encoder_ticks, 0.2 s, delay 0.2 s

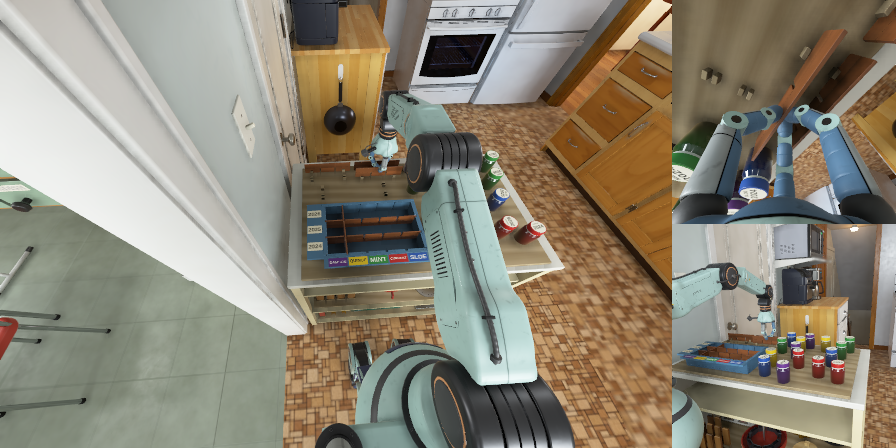R joints 1 60 43 0 69 -1, 677 -11 61, 1 0 -100, 100 0 1, 0, tips 0 -9 146, 5 4 145, -5 4 144. Torso joints 278. Base. Head -4 58. Camera 42 205 683, 53 -4 -85, -7 -100 0
2058,2734,2532,2049,2829,2038,0,0,-9,146,5,4,145,-5,4,144,278,0,0,2048,2002,2707

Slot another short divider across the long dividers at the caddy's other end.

2059,2651,2571,2048,2870,2102,36,0,19,125,-26,-15,114,25,-14,114,278,0,0,2048,2000,2706
